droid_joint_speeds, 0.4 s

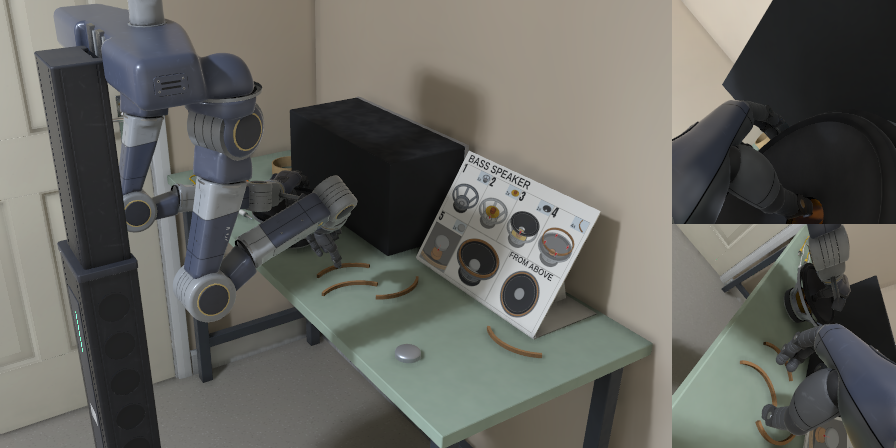R joints -20 -11 19 118 42 -86 -89, 347 -98 144, 35 3 -94, 0 100 4, 48, tips 15 15 125, 24 79 125, 6 78 125, -10 40 66, -21 40 59. L joints 26 -11 -29 89 -83 -42 88, 483 295 96, 46 38 -80, -62 -51 -60, 80, tips 15 3 125, 24 -92 126, 6 -92 125, -10 -43 56, -22 -42 51. Torso joints 699. Base. Camera -394 -1362 930, 46 77 -44, 86 -52 0

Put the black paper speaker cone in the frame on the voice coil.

[0.00, 0.00, 0.00, 0.00, 0.00, 0.00, 0.00, 0.50, 0.000, 0.000, 0.000, 0.000, 0.000, 0.000, 0.000, 0.000, 0.000, 0.000, 0.000, 0.000, 0.000, 0.000, 0.000, -0.01, 0.01, 0.00, -0.04, -0.03, -0.01, 0.05, 0.32, 0.000, 0.000, 0.000, 0.000, 0.000, 0.000, 0.000, 0.000, 0.000, 0.000, 0.000, 0.000, 0.000, 0.000, 0.000, 0.000, 0.000, 0.000, 0.000]
